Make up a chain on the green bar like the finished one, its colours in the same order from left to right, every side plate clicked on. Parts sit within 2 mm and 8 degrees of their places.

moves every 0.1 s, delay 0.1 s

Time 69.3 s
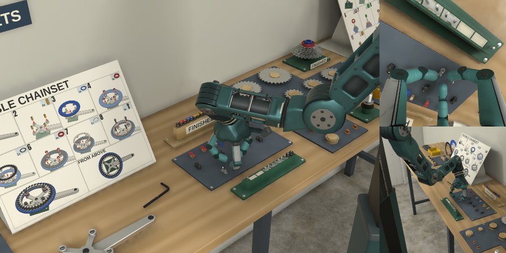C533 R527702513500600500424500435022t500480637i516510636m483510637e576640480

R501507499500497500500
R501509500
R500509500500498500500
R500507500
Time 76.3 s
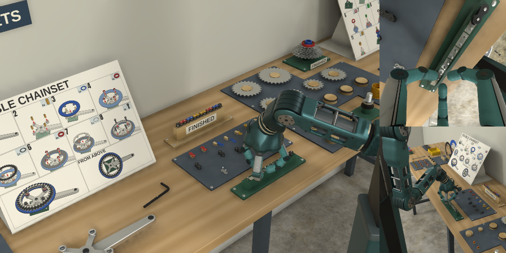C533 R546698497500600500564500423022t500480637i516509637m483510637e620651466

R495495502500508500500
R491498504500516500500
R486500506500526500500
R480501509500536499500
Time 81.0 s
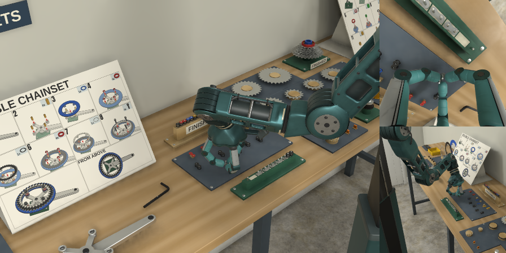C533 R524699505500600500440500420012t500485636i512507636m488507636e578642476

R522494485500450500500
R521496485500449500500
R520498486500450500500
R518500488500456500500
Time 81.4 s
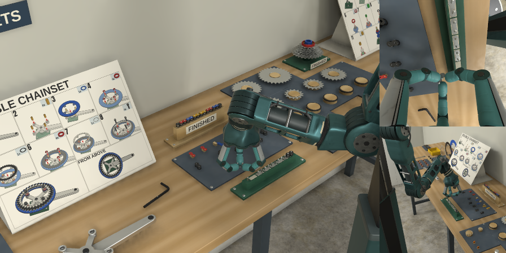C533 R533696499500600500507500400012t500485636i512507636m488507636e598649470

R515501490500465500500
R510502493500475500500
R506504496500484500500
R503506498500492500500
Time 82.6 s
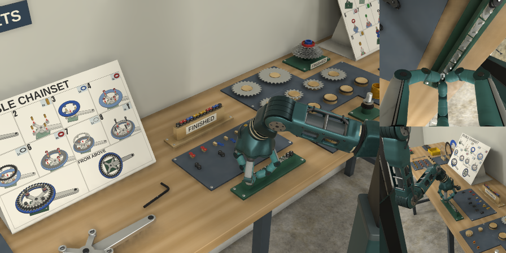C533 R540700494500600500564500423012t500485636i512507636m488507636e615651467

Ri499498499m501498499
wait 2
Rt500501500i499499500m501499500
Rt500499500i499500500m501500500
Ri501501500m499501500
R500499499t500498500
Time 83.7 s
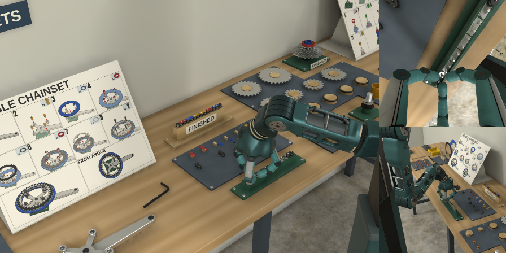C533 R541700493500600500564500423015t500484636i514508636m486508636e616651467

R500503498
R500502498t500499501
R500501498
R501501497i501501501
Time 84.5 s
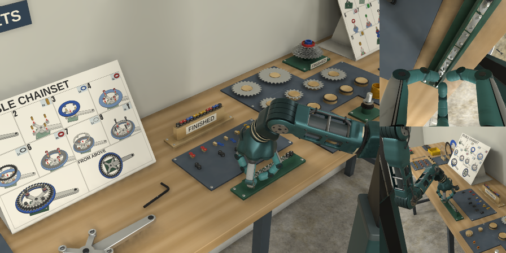C533 R541700492500600500563500423016t500483636i514508637m486508636e617651467

R499498502
R499499502
hold
hold
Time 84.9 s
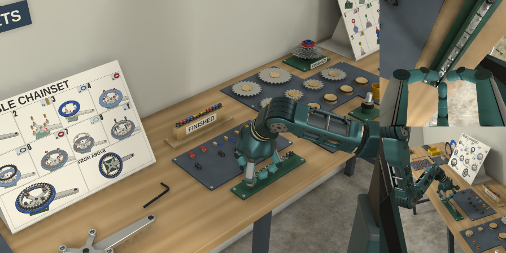C533 R541700493500600500563500423017t500483637i515508637m486508636e616651467

hold
R500498500t500497500i502501500m497502501
R500496500
R500493500t500498499
R500492501i501501500
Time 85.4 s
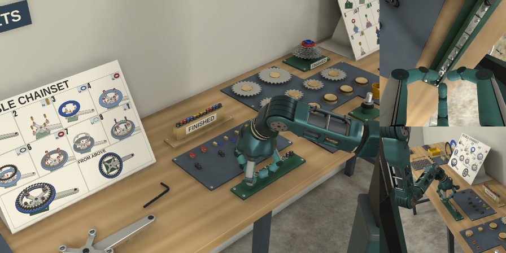C533 R541699493500600500564500423021t500480637i516509637m484509637e616651467

R501493504500503500500
R502495510500508500500
R505497521500516500500
R508499533500524500500
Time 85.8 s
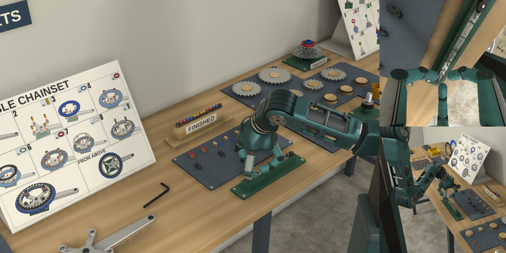C533 R541696496500600500557500418022t500480636i517510637m483510637e615651467

R510501546500533500500
R511502556500541499500
R513503563501546499500
R514505565501548499500
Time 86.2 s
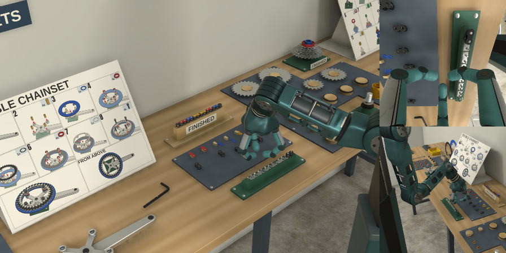C533 R546697517500600499508499400022t500480636i517510637m483510637e608650470

R514507563501547500500
R513508558501543500500
R511508548501535499500
R508507536501527499500
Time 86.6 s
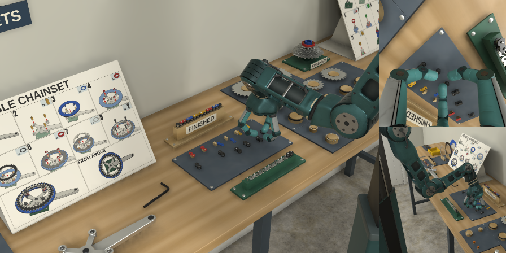C533 R551700545499600500441499419022t500480636i517510637m483510637e591645488

R505505522501517499500
R503503511500509500500
R501502504500503500500
hold
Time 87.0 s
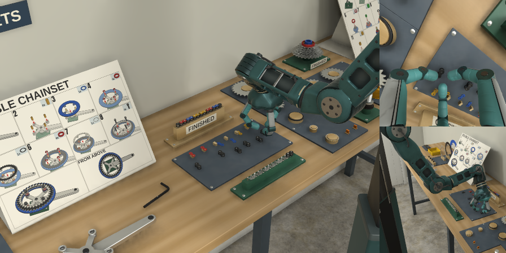C533 R553702551500600500428499431022t500480636i517510637m483510637e588642493

hold
hold
hold
Rt500501500i499500500m501500500
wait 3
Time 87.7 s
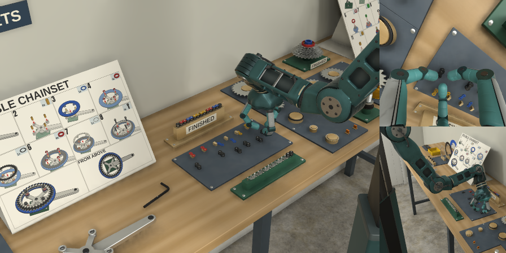C533 R553702551500600500428500431021t500481636i516509637m484509637e588642493

R500504501500501500500
R500507501500502500500
R501509501500502500500
R501509500
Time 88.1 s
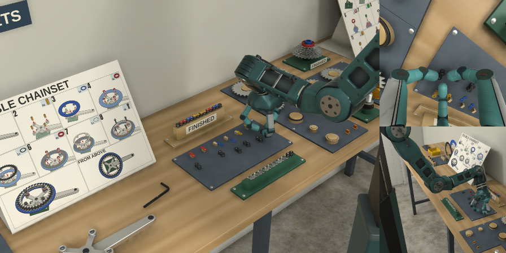C533 R553704551500600500427500432021t500481636i516509637m484509637e588641494

R500507500
hold
R500501500
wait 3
Rt500503500i497498500m503498500
Rt500505500i495497500m505497500
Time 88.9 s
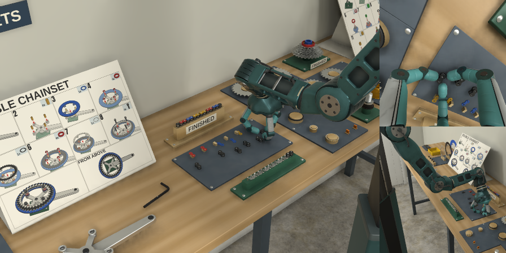C533 R553706551500600500427500432020t500482636i516509637m484509637e587641494

hold
Rt500504500i495497500m505497500
Rt500500499i498499499m501499499
Rt500501498i498499497m502499497
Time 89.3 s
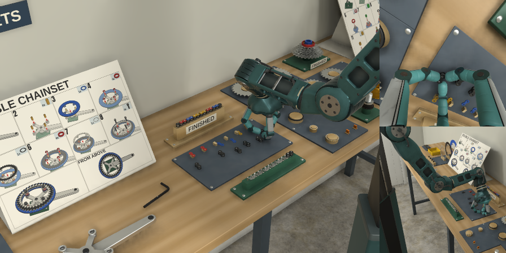C533 R553706551500600500427500432012t500485637i512507638m488507638e587641494

Ri498499497
Rm502499498
hold
hold
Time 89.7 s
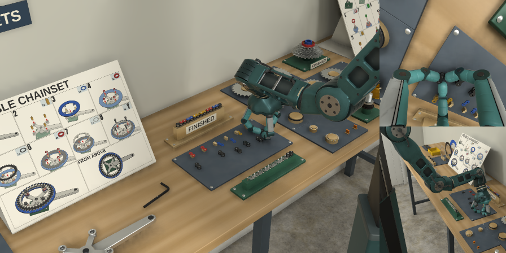C533 R553707551500600500427500432012t500484636i512507636m488507636e587641494

R500498500
R500496500
R500492498500498500500
R501488495500495500500
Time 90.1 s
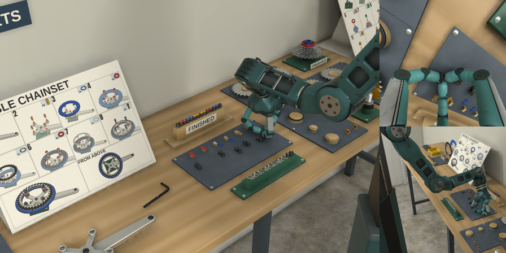C533 R553705551500600500427500432012t500484636i512507636m488507636e587641494

R503486488500488500500
R505485480500479500500
R507486470500468500500
R509488462500459500500
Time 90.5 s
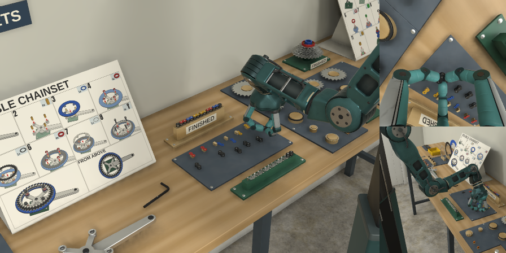C533 R555699543500600500451500413012t500484636i512507636m488507636e596647484

R511492456500452500500
R511494453500449500500m501499499
R510497454500450500500
R509500459500454500500
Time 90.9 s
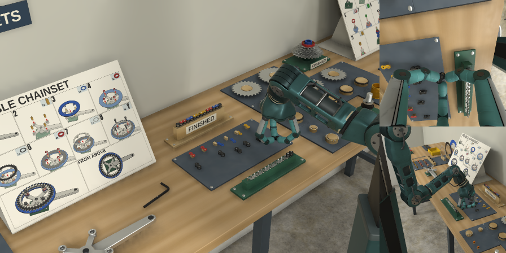C533 R560696523501600501521500402012t500484636i512507636m488507636e615651467

R508501467499463501500
R506502475499472501500
R504502485499482500500
R502502492500491500500i499498499m501498500
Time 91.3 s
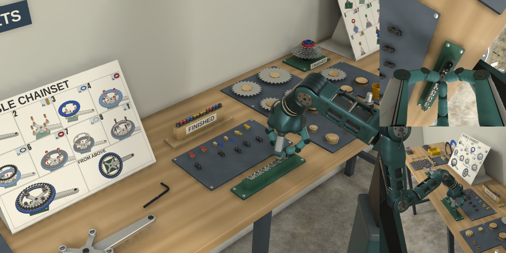C533 R562696512500600500561500421012t500484636i512507636m488507636e626650460

R500501497500497500500
R500501499
Ri499498499m500498499
Ri499498499m500498499
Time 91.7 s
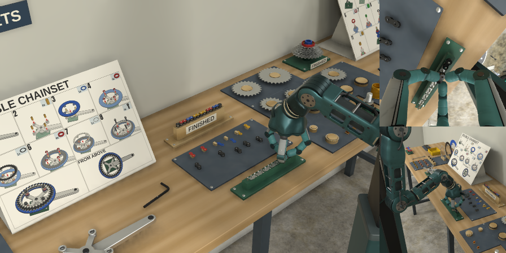C533 R562697511500600500563500423012t500484636i512507636m488507637e626650459

Ri499498499m500498499
Ri499498499m500498499
Ri500498499m500498499
Ri500498499m501498499
Ri500498499m501498499
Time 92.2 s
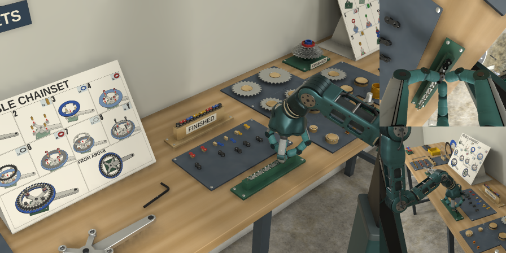C533 R562697511500600500563500422013t500484636i512507636m488507636e626650459

R500501500500501500500i499498499m501498499
R500502500i499498500m501498500
R500502500i499498500m501498500
R500502500i499498499m501498499
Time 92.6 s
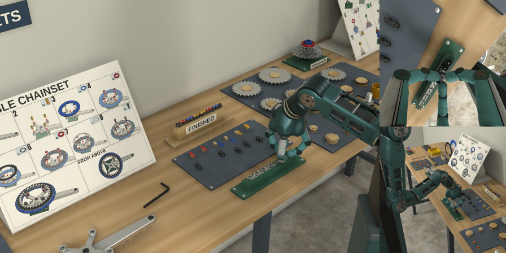C533 R562697511500600500562500422013t500484636i512507636m488507636e626650459

R500502500i500498499m500498499
Ri500498499m500498499
R500501500i500498499m500498499
Ri500498499m501498499
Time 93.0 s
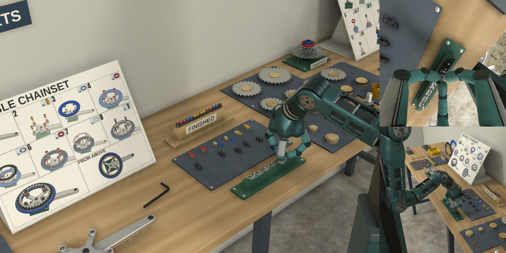C533 R562698511500600500562500422012t500484636i512507636m488507636e626650459

Ri500498499m501498499
Ri500498499m501498499
Ri499498499m501498499
Ri499498500m501498499
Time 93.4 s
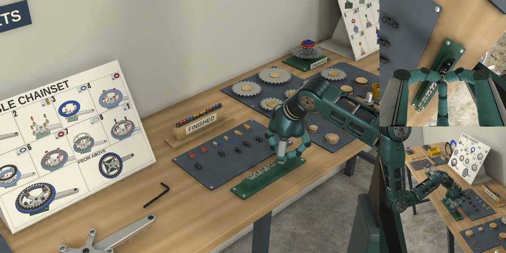C533 R562698511500600500562500422012t500484636i512507636m488507636e626650459

Ri500498500m501498499
R500502500i500498499m501498499
R500504500i500498499m501498499
R500505500i499498499m501498499
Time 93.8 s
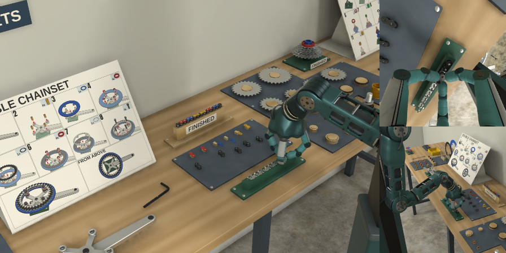C533 R562699511500600500562500422012t500484636i512507636m488507636e626650459

R500504500i499498499m501498499
Ri500498499m501498499
Ri500498499m501498499
Ri500498499m501498499
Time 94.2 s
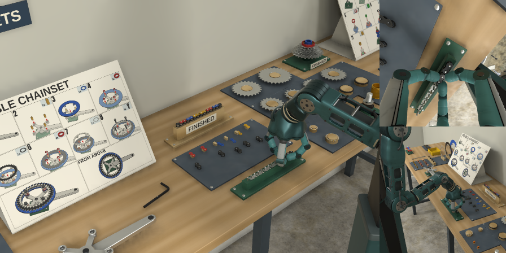C533 R562700511500600500562500422012t500484636i512507636m488507636e626650459

Ri499498500m501498499
Ri500499499m500499499
Rt500501500i500499500
Rt500499500i501500500m499500500
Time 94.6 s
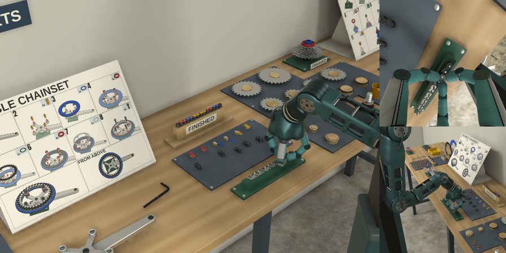C533 R562700511500600500562500422013t500484636i512507636m488507636e627650459

Rt500498500i501501500m499501500
Rt500497500i502501500m498501500
Rt500497500i503502500m497502500
Ri504502500m496502500
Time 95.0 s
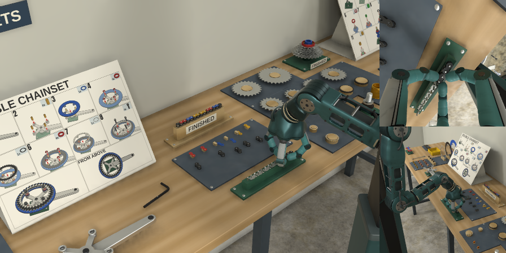C533 R562700511500600500562500422017t500482636i514508636m486508636e627650459

hold
hold
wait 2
R500499500
R500497500
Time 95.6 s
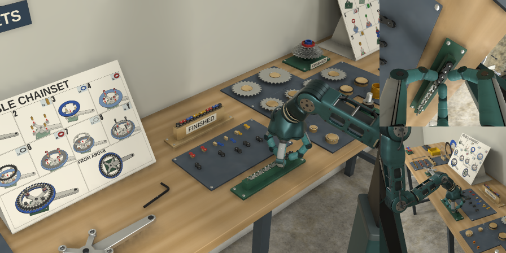C533 R562700511500600500562500422022t500480636i517510636m483510636e627650459

R500493500
R500491501500501500500
R499492503500504500500
R497495507500509500500
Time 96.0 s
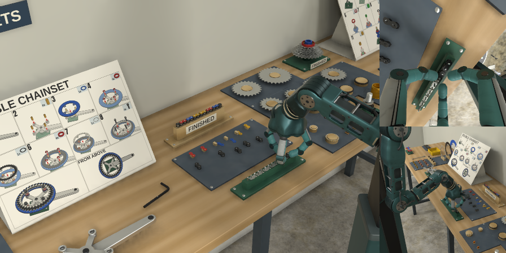C533 R562697512500600500560500420022t500480636i517510636m483510636e626650460

R494498513500518500500
R491500520500528500500
R488501528500538500500
R485502533500545500500
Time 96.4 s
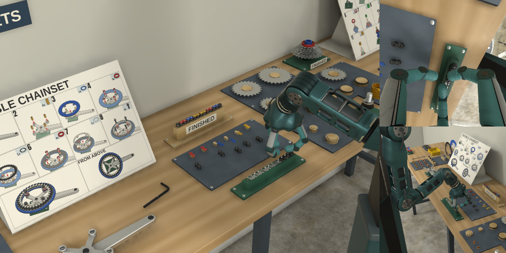C533 R560696518500600500533500406022t500480636i517510636m483510636e620651464

R483504537500550500500
R483506537500551499500
R485507535500548499500
R487508530501542500500
